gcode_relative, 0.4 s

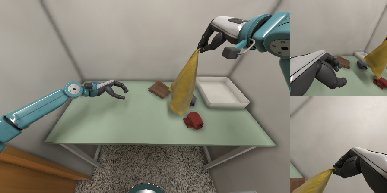R 510 -243 1222, 57 5 -82, 82 8 57, 0, tips 16 41 124, 22 52 126, 6 42 123. L 549 69 979, -22 -81 -55, -96 28 -4, 32, tips 15 -24 124, 21 -70 125, 4 -70 125. Base. Head -5 46. Camera 148 -7 1367, 69 -6 -72, -9 -100 0

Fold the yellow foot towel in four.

T1 G91 G1 X12.4 Y55.2 Z-9.3 A-0.2 B0.1 C2.9 S0.0
T2 G91 G1 X1.3 Y-3.7 Z1.6 A-6.5 B3.1 C-0.6 S32.1
